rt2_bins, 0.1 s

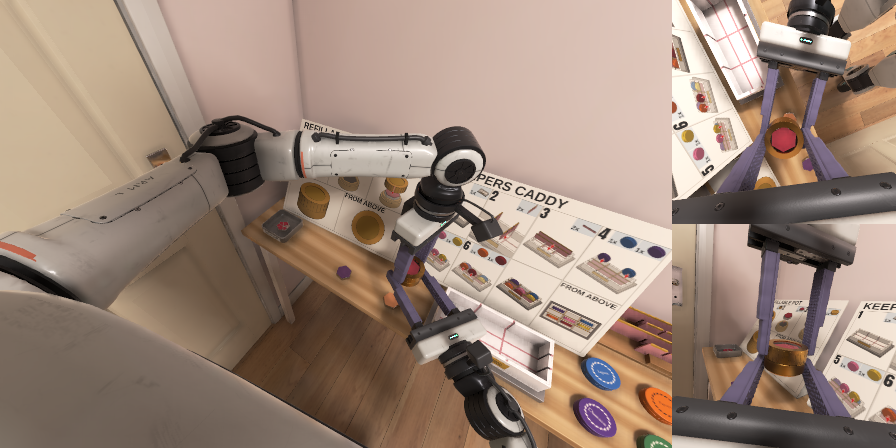R 471 9 127, 73 68 0, 68 -73 0, 59. L 468 5 160, 0 0 -100, -89 45 0, 59. Base. Camera 143 32 593, 63 27 -73, 40 -92 0

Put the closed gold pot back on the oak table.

0 128 128 128 128 128 128 164 128 128 128 128 128 86 161 128 128 128
